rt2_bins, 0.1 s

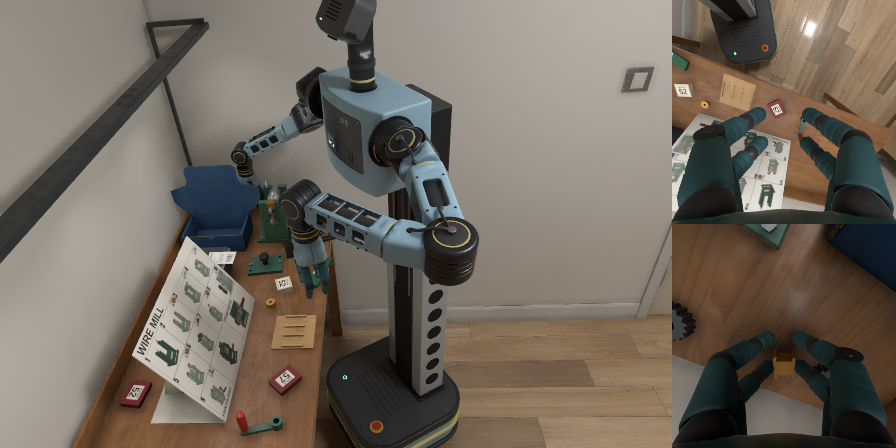R 235 -616 836, 0 0 -100, 100 -2 0, 17, tips 19 -17 131, 19 17 131, -19 19 132, -19 -19 132. L 330 235 1140, -1 0 -100, 16 99 0, 37, tips 19 27 131, 19 -26 131, -19 -26 131, -19 26 131. Base. Camera 599 1009 1897, -32 -74 -59, -89 45 -8

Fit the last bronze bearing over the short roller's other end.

0 127 130 145 130 128 136 216 128 128 128 128 128 128 128 128 128 128 129 127 128 128 128 128 128 128 170 128 128 128 128 128 128 128 128 128 128 128 128 128 128 128
